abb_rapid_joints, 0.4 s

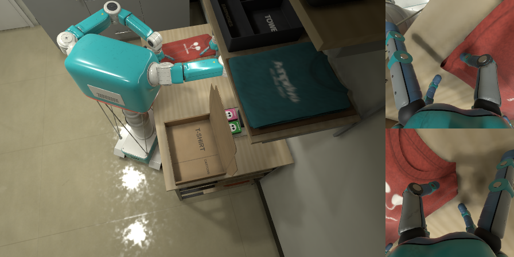R joints 60 79 -62 95 -90 71 -6, 497 -417 24, 14 9 -99, -80 -58 -17, 55, tips 0 -34 123, 96 0 109, 0 34 123, -94 0 111. L joints 97 3 -83 94 -91 80 146, 281 -111 24, 0 0 -100, 81 59 0, 55, tips 0 34 123, 95 0 109, 0 -34 123, -96 0 109. Torso joints 360. Base. Camera -570 -633 1226, 37 13 -92, 33 -95 0
T_ROB_R: MoveAbsJ [59.5,78.7,-61.5,95.1,-89.8,71.3,-6.4], vmax, fine, tool0;
T_ROB_R: g_MoveTo 55.1;
T_ROB_R: Set_thumb [0.0,-34.1,123.4];
T_ROB_R: Set_index [96.3,0.0,108.5];
T_ROB_R: Set_middle [0.0,34.4,122.8];
T_ROB_R: Set_ring [-94.0,0.0,110.5];
T_ROB_L: MoveAbsJ [97.3,3.4,-82.6,93.9,-91.3,80.1,145.7], vmax, fine, tool0;
T_ROB_L: g_MoveTo 55.1;
T_ROB_L: Set_thumb [0.0,34.1,123.1];
T_ROB_L: Set_index [95.5,0.0,109.3];
T_ROB_L: Set_middle [0.0,-34.4,122.9];
T_ROB_L: Set_ring [-96.0,0.0,108.5];
Set_torso [360.2];
Set_base [0.0,0.0,0.0];

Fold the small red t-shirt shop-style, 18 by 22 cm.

T_ROB_R: MoveAbsJ [59.4,79.4,-61.4,95.9,-89.5,71.4,-6.3], vmax, fine, tool0;
T_ROB_R: g_MoveTo 54.9;
T_ROB_R: Set_thumb [0.0,-34.4,123.1];
T_ROB_R: Set_index [96.3,0.0,108.9];
T_ROB_R: Set_middle [0.0,34.8,122.9];
T_ROB_R: Set_ring [-97.6,0.0,107.0];
T_ROB_L: MoveAbsJ [97.6,2.8,-82.3,93.4,-91.1,80.3,145.8], vmax, fine, tool0;
T_ROB_L: Set_thumb [0.0,34.5,123.1];
T_ROB_L: Set_index [95.8,0.0,109.4];
T_ROB_L: Set_middle [0.0,-34.4,122.8];
T_ROB_L: Set_ring [-96.2,0.0,108.4];
Set_base [0.1,0.0,0.0];
